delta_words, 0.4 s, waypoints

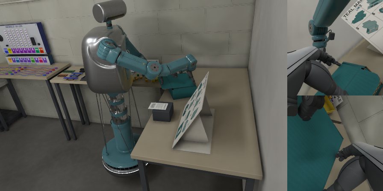R 277 718 1497, 26 97 2, -5 0 100, 96, tips 15 -12 123, 21 106 124, 4 106 125. L 103 681 1465, 48 87 -14, -83 50 24, 96, tips 15 16 120, 21 -106 124, 4 -106 125. Base. Camera 811, -6 47 88, 99 12 0

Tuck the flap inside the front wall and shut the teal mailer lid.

R left 1 down 9 tipnear 1t500499500i500499500m500500500 L right 7 down 41 tipaway 0t501500500i500500500m500499499 B500500500
